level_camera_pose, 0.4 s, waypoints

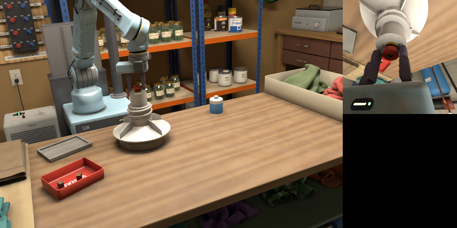R -123 313 1080, 1 100 0, 100 -1 0, 36. Base. Camera 521, -2 37 93, 100 6 0
R469578520501600500600499500036 B500500500

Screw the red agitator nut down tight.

R468578523501600499564500577036
